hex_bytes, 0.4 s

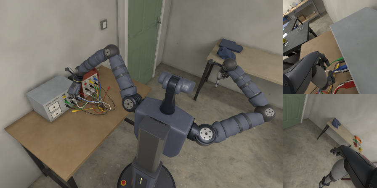R 568 710 929, 0 100 0, 49 0 87, 96, tips 15 -12 123, 21 106 124, 4 106 125, -13 107 122, -28 104 102. L -451 951 968, -8 97 23, 39 -19 90, 6, tips 18 -32 106, 18 -63 108, 6 -43 74, -10 -41 66, -21 -39 59. Base. Camera 1107, 4 68 73, 100 -7 0

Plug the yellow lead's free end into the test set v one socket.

8008008008008008000008008008008008008008008008008008008008008008006BB6607339BDA17640EE2800800800800800800800800800800800800800800800800800800
